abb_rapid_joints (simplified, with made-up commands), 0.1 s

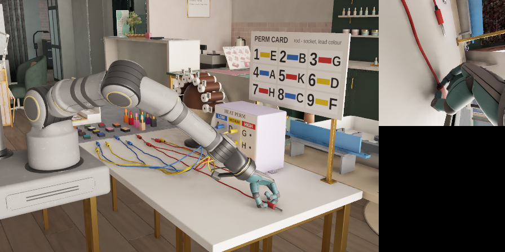R joints -110 -69 -134 89 48 -23 -129, 532 -335 1, 3 -47 -88, 100 1 3, 4, tips 15 27 90, 15 51 92, 5 36 62. Torso joints 579. Base. Camera -204 -1055 486, 53 81 -25, 83 -55 0
MoveAbsJ [-110.2,-68.6,-133.7,88.8,48.5,-22.9,-129.4], v10, fine, tool0;
g_MoveTo 4.4;
Set_thumb [14.7,26.8,90.4];
Set_index [14.9,51.3,92.0];
Set_middle [4.8,36.3,61.9];
Set_torso [578.6];
Set_base [0.0,0.0,0.0];

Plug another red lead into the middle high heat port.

MoveAbsJ [-110.2,-68.2,-133.8,89.0,49.1,-22.7,-129.7], v20, fine, tool0;
g_MoveTo 2.8;
Set_thumb [15.3,28.3,89.0];
Set_index [16.0,46.8,90.0];
Set_middle [4.7,36.5,62.1];
